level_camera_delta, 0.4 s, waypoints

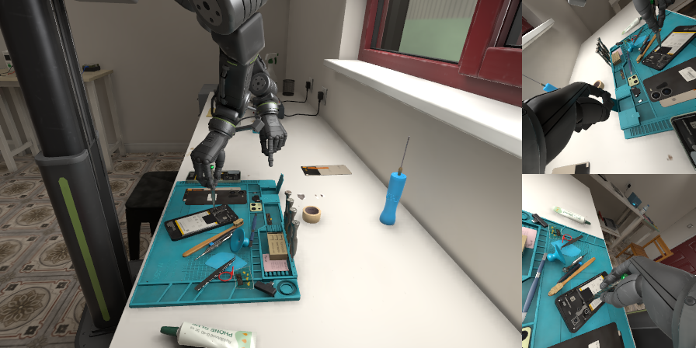R -105 332 600, 1 100 -3, -58 -2 -81, 1, tips 11 32 104, 20 47 106, 5 45 105, -8 34 52, -18 34 47. L 26 338 781, -6 100 -1, -38 -1 92, 0, tips 28 -65 79, 24 -89 104, 5 -33 54, -8 -32 49, -18 -31 46. Base. Camera 1180, 1 45 89, 100 -2 0

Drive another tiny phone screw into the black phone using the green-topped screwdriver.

R501506499500500500499t501504499i499497499m500499500r500500500l500500500 L500500500500500500500t500500500i500497498m500500500r500500500l500500500 B500500500
